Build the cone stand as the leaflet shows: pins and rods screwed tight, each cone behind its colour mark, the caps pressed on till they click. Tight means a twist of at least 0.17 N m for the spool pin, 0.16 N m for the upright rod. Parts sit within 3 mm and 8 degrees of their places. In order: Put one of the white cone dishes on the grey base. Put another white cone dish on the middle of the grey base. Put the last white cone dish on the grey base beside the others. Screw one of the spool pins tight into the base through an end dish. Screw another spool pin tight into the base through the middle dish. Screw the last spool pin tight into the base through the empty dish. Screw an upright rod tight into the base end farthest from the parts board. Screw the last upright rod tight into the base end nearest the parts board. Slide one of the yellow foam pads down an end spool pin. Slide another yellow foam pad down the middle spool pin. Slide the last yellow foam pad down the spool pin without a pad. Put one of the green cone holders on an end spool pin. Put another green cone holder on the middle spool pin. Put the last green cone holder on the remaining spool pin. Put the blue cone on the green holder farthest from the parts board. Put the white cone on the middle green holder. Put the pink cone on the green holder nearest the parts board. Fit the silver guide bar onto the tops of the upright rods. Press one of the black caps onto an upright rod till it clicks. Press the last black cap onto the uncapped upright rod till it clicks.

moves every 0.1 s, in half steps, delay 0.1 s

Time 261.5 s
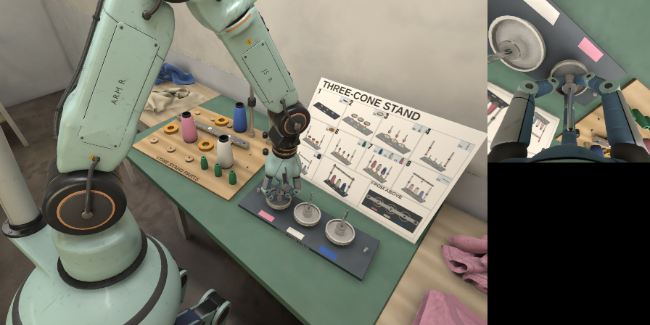C542 R525641380500600500427500568018t500484646i517508646m486509646e476507364

R498498500500614500500m520487487
R498498500500614500500i477491487
R500498500500612500500t500516492
R500498500500612500500
R500498502500614500500
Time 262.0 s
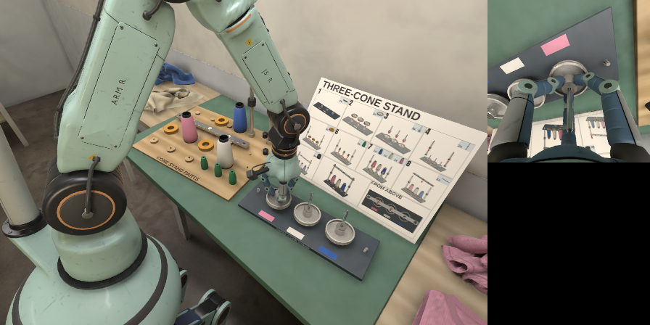C542 R524641379500600499523501597017t500484646i517507646m487508646e476507364

R500498502500614500500
R500498502500614500500
R501498502502612500500
R501498502502612500500
R501498502500614500500
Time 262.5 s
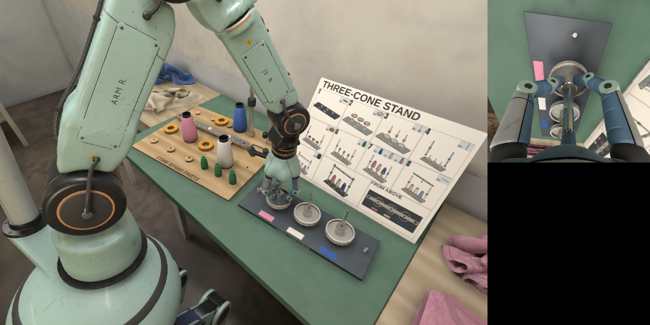C542 R524641379500600499593500537017t500484646i516507646m486507646e476507364

R501498502500614500500
R504498501500612500500
R504498501500614500500
R504498501500612500500
R504498501500612498500i478492487m521489487
